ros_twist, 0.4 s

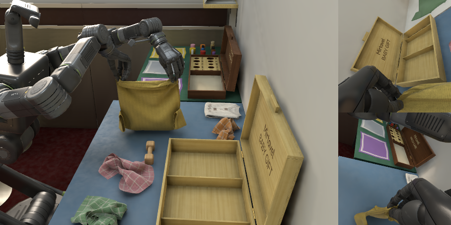R 460 -2 1072, -1 0 -100, 56 83 -1, 0, tips 13 46 124, 23 56 127, 1 52 127, -12 47 122, -27 49 109. L 677 -5 1073, 26 0 -97, -50 85 -14, 0, tips 17 -36 125, 21 -51 126, 5 -49 126, -12 -47 122, -27 -49 109. Base. Camera 742 -1209 1561, -6 88 -47, 100 6 -1

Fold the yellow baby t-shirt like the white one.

right_twist: {linear: {x: -0.009, y: 0.010, z: 0.099}, angular: {x: 0.00, y: 0.00, z: 0.00}}
right_gripper: {position: 0.001}
right_thumb: {thumb_x: 0.000, thumb_y: 0.000, thumb_z: 0.000}
right_index: {index_x: 0.000, index_y: 0.000, index_z: 0.000}
right_middle: {middle_x: 0.000, middle_y: 0.000, middle_z: 0.000}
right_ring: {ring_x: 0.000, ring_y: 0.000, ring_z: 0.000}
right_little: {little_x: 0.000, little_y: 0.000, little_z: 0.000}
left_twist: {linear: {x: -0.009, y: 0.009, z: 0.099}, angular: {x: 0.00, y: -0.19, z: 0.00}}
left_gripper: {position: 0.000}
left_thumb: {thumb_x: 0.000, thumb_y: 0.000, thumb_z: 0.000}
left_index: {index_x: 0.000, index_y: 0.000, index_z: 0.000}
left_middle: {middle_x: 0.000, middle_y: 0.000, middle_z: 0.000}
left_ring: {ring_x: 0.000, ring_y: 0.000, ring_z: 0.000}
left_little: {little_x: 0.000, little_y: 0.000, little_z: 0.000}
cmd_vel: {linear: {x: 0.000, y: 0.000}, angular: {z: 0.000}}
